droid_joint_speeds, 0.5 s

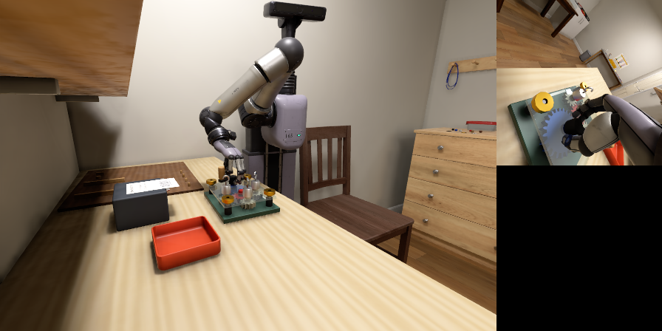R joints 131 -12 -62 139 -75 80 31, 337 -314 839, 10 -5 -99, 92 38 7, 29, tips 12 17 104, 20 59 105, 5 59 105, -8 35 51. Torso joints 645. Base. Camera 945 -478 1043, -92 32 -25, 33 95 0

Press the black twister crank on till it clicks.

[0.06, -0.08, -0.12, -0.13, -0.33, 0.01, 0.35, 0.64, 0.000, 0.000, 0.000, 0.000, 0.000, 0.000, 0.000, 0.000, 0.000, 0.000, -0.002, 0.005, 0.000, 0.000, 0.000, 0.000]
